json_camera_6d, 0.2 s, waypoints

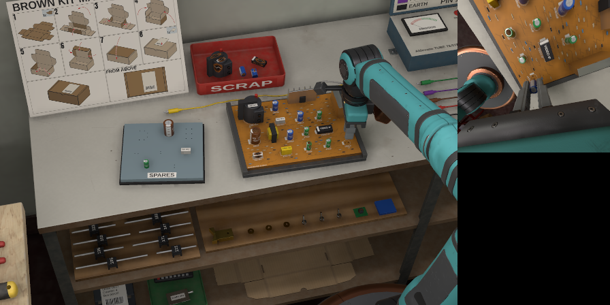R 296 -53 1882, -1 64 77, -1 -77 64, 14. Camera 2287, 1 -63 -77
{"arm": {"position": [0.296, -0.053, 1.882], "rotation": [-1.000, 0.005, -0.013, -0.012, -0.772, 0.635], "gripper": 0.014}}

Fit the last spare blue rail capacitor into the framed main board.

{"arm": {"position": [0.296, -0.050, 1.885], "rotation": [-1.000, 0.005, -0.014, -0.012, -0.772, 0.635], "gripper": 0.000}}
